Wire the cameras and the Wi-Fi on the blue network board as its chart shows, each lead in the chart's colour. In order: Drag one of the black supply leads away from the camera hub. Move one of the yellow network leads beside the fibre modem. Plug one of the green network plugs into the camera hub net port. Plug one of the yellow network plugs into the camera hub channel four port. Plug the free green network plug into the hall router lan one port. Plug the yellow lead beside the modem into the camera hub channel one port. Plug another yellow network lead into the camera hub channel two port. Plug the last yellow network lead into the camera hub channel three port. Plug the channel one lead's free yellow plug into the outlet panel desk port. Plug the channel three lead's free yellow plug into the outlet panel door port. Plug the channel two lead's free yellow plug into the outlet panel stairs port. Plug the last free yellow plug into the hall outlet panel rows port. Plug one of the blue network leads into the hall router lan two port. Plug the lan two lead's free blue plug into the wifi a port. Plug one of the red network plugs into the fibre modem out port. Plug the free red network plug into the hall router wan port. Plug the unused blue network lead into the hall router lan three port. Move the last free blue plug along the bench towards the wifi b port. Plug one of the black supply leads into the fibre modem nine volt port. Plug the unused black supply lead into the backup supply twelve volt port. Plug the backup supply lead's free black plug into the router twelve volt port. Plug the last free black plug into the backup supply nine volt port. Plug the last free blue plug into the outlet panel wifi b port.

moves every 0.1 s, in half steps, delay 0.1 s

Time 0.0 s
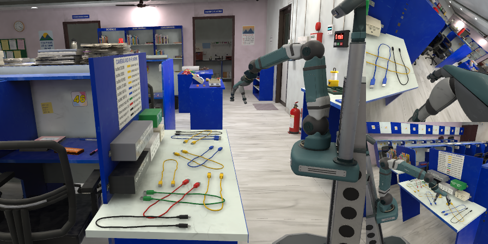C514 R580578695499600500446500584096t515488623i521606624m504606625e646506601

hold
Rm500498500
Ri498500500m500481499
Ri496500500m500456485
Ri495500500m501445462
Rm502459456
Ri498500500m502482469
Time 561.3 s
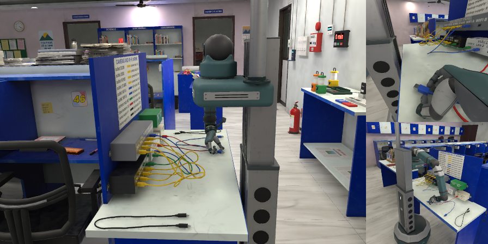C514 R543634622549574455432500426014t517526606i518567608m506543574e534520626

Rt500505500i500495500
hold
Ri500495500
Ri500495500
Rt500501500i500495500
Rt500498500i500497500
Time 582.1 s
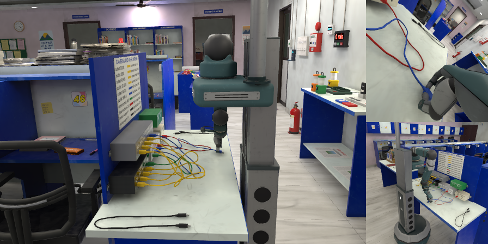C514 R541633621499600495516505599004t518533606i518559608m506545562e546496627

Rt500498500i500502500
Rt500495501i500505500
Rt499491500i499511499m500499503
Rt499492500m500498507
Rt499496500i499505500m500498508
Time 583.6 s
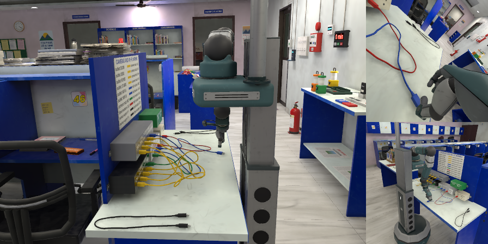C514 R545624621499600495521505598017t517525606i517570608m506543574e550487625

R510494499500504500500
R504498500500502500500
hold
hold
hold
R498494502492490497500t500499501
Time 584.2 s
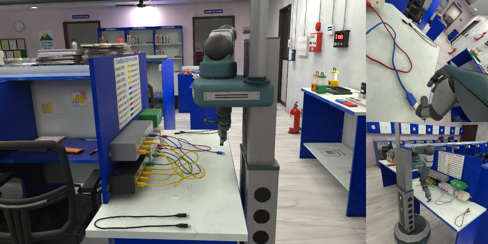C514 R547623621499600495523505597017t517525606i517570608m506543574e551486624

R496486504481476492500
R497476506467456485500t500499500
R495466506454436482500
R493458509444420483500
R493456509441412487500
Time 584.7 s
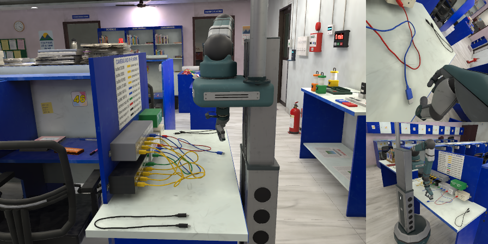C514 R547616621520593468482535592018t517524606i517569608m506543574e546469620

R489460511439406493500
R485468513442404501500
R481486518443402509500
R480504520443402515500
R483522515442406523500
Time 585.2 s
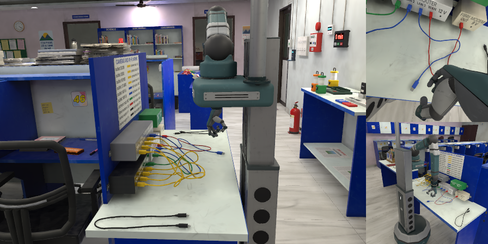C514 R544610624553574458427565522018t517524606i517569608m506543574e537468621

R487534511444412529500
R491544507445416537500
R492546503445422543500
R494544503446432547500
R494538502452444546500
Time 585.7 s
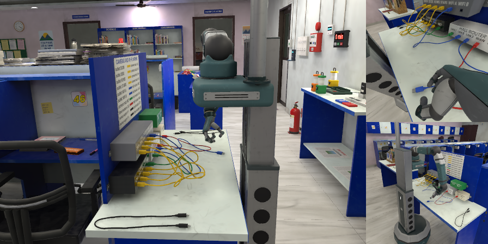C514 R542620627556574464425528440018t517524606i517569608m506543574e532495628

R494528501463460537500
R496520498476476526500
R496510498489488513500
R498504500496496504500
R498500500
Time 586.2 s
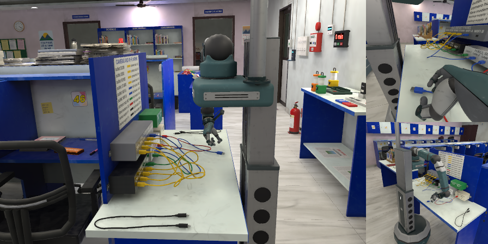C514 R541625627548578460437500423018t517524606i517569608m506543574e532509627

hold
hold
hold
R503504486t500501500i500498499
R503508470500502500500t500504499i501496498m500500499
R507514459t500502500i500498500m500501500
